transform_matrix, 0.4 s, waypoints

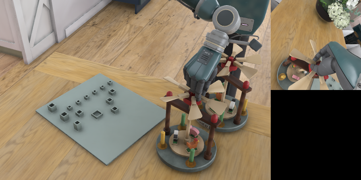R 546 8 249, -2 -4 -100, 95 -30 -1, 0, tips 17 36 124, 17 57 126, 6 45 63, -10 43 56, -22 41 51. Base. Camera 1322 143 869, -72 -32 -62, -40 92 0
matrix: 0.296 0.955 -0.023 0.546 0.954 -0.297 -0.037 0.008 -0.042 -0.011 -0.999 0.249; gripper: 0.000; thumb: 0.017 0.036 0.124; index: 0.017 0.057 0.126; middle: 0.006 0.045 0.063; ring: -0.010 0.043 0.056; little: -0.022 0.041 0.051
base: 0.000 0.000 0.000

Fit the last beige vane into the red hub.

matrix: 0.301 0.953 -0.021 0.546 0.953 -0.302 -0.038 0.008 -0.043 -0.009 -0.999 0.251; gripper: 0.004; thumb: 0.016 0.033 0.124; index: 0.017 0.060 0.126; ring: -0.011 0.042 0.056; little: -0.021 0.041 0.051
base: 0.000 -0.001 0.000
